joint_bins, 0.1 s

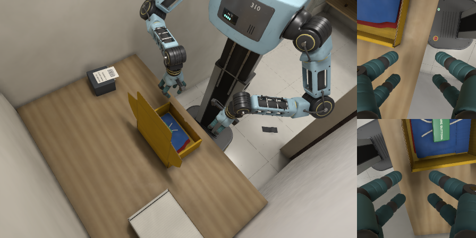R joints 25 34 -56 119 42 -101 84, 339 -100 221, -2 3 -100, 93 -36 -3, 35, tips 18 -27 130, 19 24 130, -19 24 130, -19 -24 130. L joints -3 42 -35 125 38 -86 50, 308 149 181, 2 -20 -98, -100 -4 -1, 48, tips 19 32 131, 19 -32 131, -19 -32 131, -19 32 131. Torso joints 922. Base. Camera 902 279 1129, -45 -25 -86, -65 75 12

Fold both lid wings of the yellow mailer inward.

129 130 140 128 139 130 126 111 128 128 128 128 128 128 128 128 128 128 128 128 137 125 134 122 138 127 123 111 128 128 128 128 128 128 128 128 128 128 128 128 128 128 128 128
